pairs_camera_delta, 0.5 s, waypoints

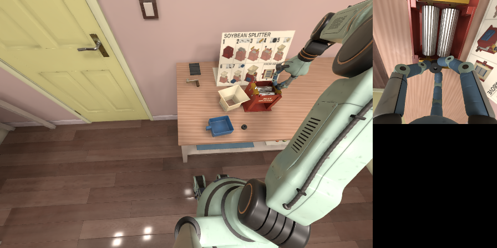R 479 -200 634, 0 46 89, 37 -82 43, 22, tips 0 -18 146, 20 3 145, -10 16 145. Base. Camera 620, 0 -46 -89

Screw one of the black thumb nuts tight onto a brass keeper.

position x=-1 y=+0 z=+0 rotation rx=+0.0 ry=-1.0 rz=-1.9 grip=-16 thumb thumb_x=+1 thumb_y=+22 thumb_z=-12 index index_x=-35 index_y=-1 index_z=-19 middle middle_x=+17 middle_y=-30 middle_z=-19 | base forward=+1 left=+0 turn_left=+0.0
